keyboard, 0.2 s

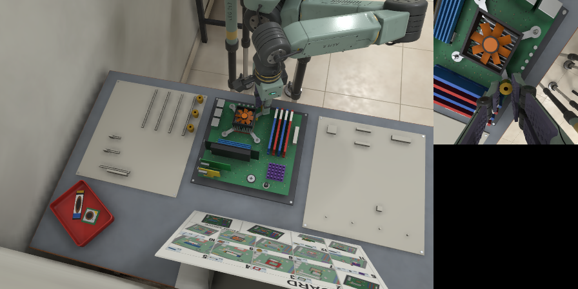R 74 832 507, 0 100 0, -24 0 97, 17. Base. Camera 1681, -6 90 43, 100 7 0

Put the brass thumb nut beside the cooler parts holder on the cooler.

> z15
